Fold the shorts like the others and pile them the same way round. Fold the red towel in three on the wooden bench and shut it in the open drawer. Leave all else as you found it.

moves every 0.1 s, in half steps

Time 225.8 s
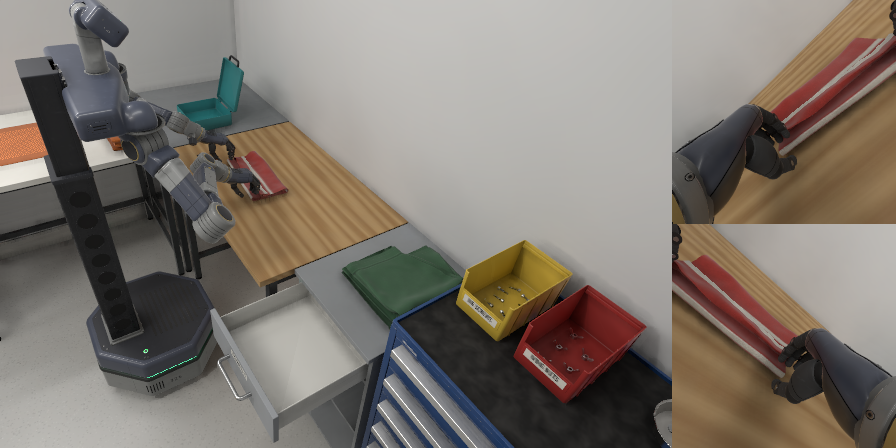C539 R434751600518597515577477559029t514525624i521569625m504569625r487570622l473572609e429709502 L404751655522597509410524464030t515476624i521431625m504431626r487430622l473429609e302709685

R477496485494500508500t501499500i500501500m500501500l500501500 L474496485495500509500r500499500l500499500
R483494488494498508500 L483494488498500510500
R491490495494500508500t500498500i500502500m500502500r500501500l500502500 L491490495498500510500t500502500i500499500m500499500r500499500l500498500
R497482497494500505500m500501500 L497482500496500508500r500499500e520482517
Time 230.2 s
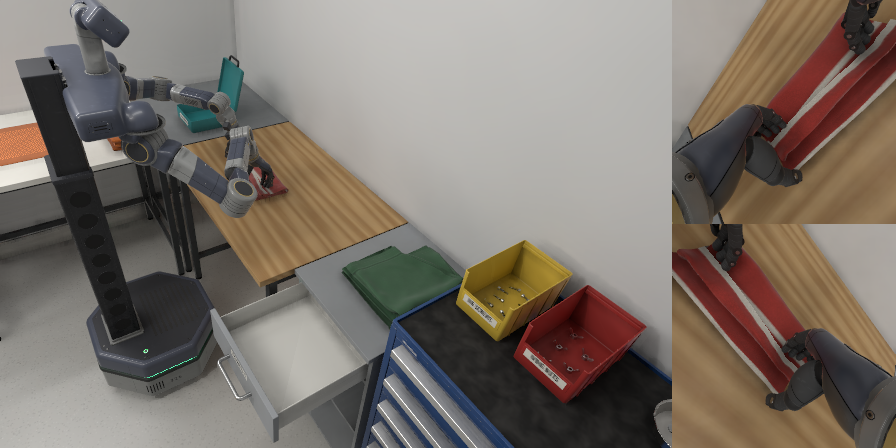C539 R441750611482596481567526569072t515503624i521590625m504590625r487592622l472592608e442702524 L417750659475597493407474474073t515497624i521409626m504410625r487409622l472407608e335697692

R496514495 L496514498
R495508497 L495510497
R493502495 L491504495
R489500493 L489500493
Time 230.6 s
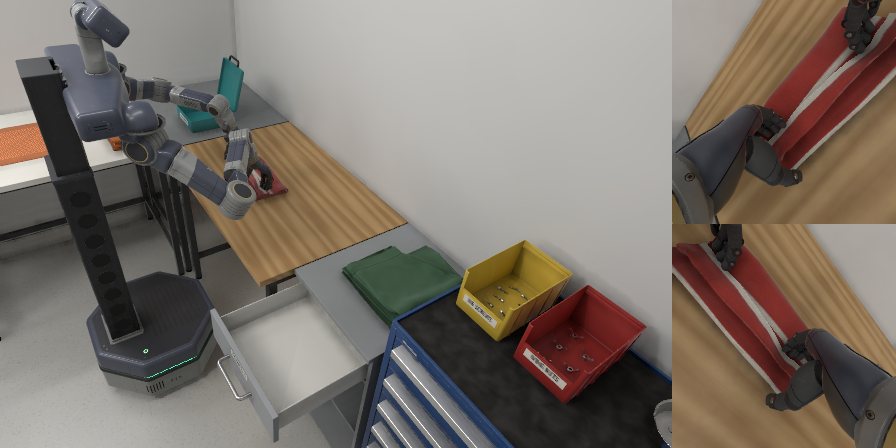C539 R440752610482597481567526570073t515503624i521591625m504591625r487592622l472592608e442704523 L416752658475597493407474474073t515497624i521409626m504410625r487409622l472407608e334698692

R488500492e502496496 L485498492i500501500
R485498492 L484498490e493496504
R485498492 L483500488
R484500490 L481500490
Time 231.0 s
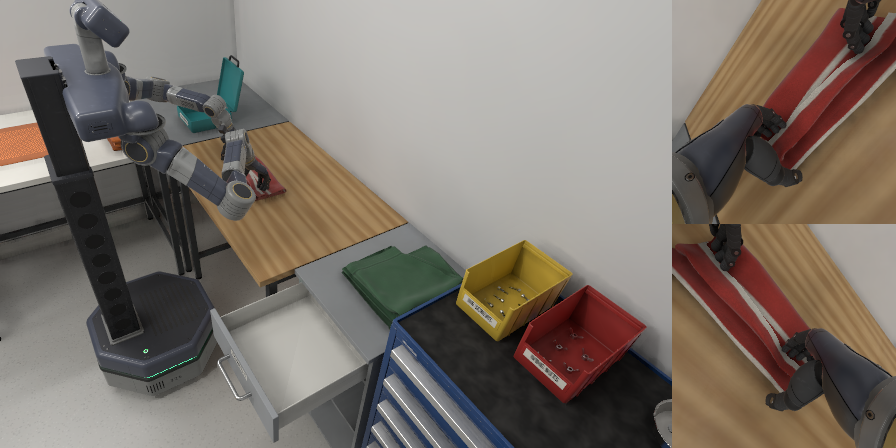C539 R437752609482597481567526569073t515503624i521591625m504591625r487592622l472592608e441703522 L413752656475597493407474474073t515497624i521409626m504410625r487409622l472407608e333698692

R484498490 L480498488i499501500
R481498490i500500501 L478498487
R481500490 L478500487
R481500490 L477500488
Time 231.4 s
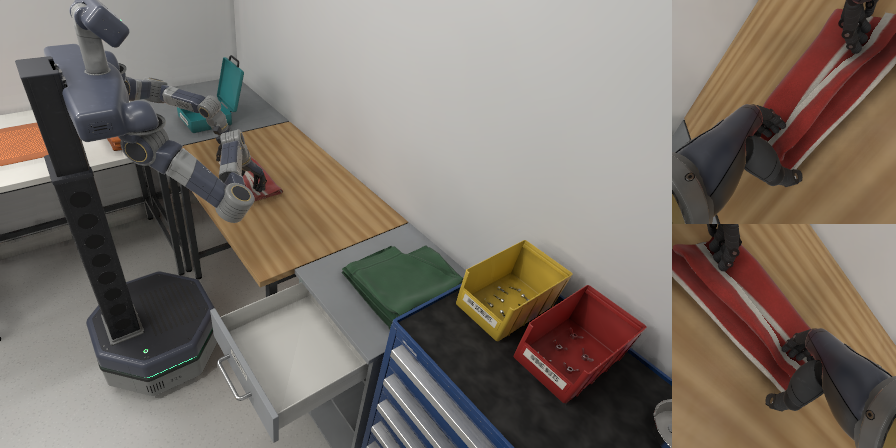C539 R434752607482597481567526569073t515503624i521592626m504591625r487592622l472592608e441704520 L409751654475597493407474474073t515497624i520409625m504410625r487409622l472407608e330699692

R481498490i500499500 L477498488
R480498488 L478498487
R480498488i500498499 L477498485i501501500
R478496487 L474496485e491496502
